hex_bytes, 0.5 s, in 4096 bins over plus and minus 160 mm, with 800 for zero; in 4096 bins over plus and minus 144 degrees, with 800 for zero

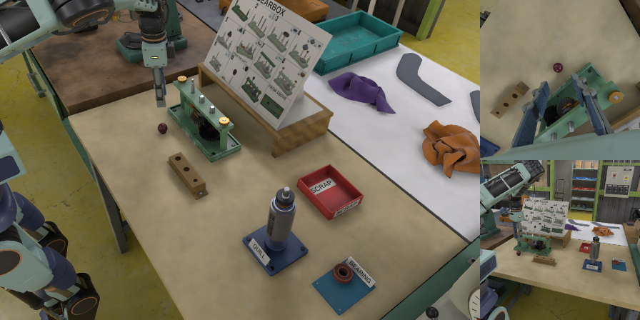R -202 682 940, 1 100 0, -12 0 99, 49. Base. Camera 826, 3 71 70, 100 -5 0

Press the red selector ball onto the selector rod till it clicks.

85A7D9AD47FD8017FBA5B800800800
